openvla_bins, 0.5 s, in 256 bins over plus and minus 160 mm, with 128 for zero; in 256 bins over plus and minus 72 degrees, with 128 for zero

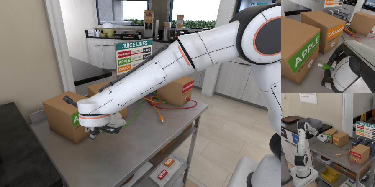R -183 172 688, -38 73 56, 44 -39 81, 3, tips 24 49 154, 26 82 156, 9 64 89, -15 61 79, -31 59 73. Base. Camera 504, 2 -90 -44

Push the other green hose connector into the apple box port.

123 138 133 127 131 130 0 128 128 128 128 128 128 128 129 127 128 128 128 128 128 128 128 128 128
